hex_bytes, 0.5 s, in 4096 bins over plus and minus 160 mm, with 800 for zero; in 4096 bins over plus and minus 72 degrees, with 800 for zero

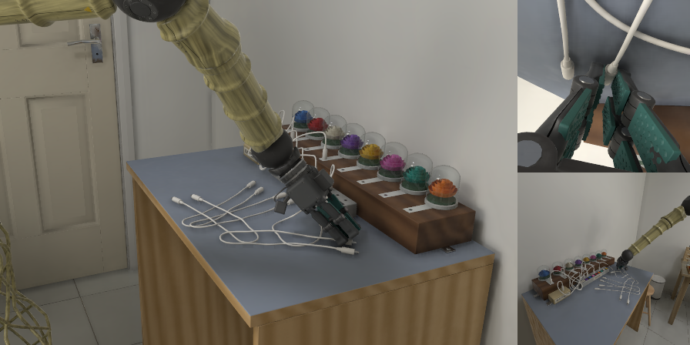R 187 561 1152, 67 71 -22, 32 0 95, 11. Base. Camera 591, 1 35 94, 100 -1 0

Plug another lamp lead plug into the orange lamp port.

66085B6B794D804946F39800800800
